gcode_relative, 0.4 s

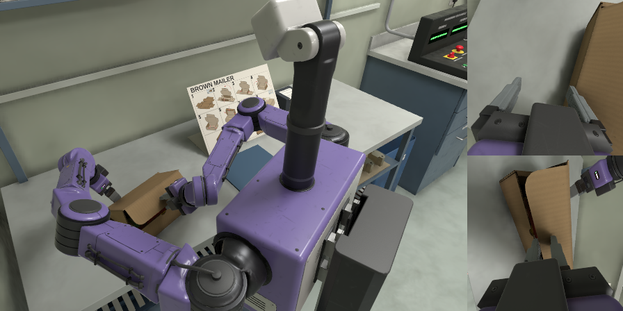R 450 -8 131, 77 -4 -64, 64 -3 77, 24. L 688 49 91, 22 -37 -90, -97 -4 -23, 93. Base. Camera -123 469 856, 45 -65 -61, -83 -56 -1

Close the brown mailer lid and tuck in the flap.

T1 G91 G1 X9.6 Y-0.1 Z-3.8 A0.2 B15.5 C0.0 S11.8
T2 G91 G1 X-0.7 Y0.0 Z-0.2 A0.0 B0.0 C0.0 S94.0
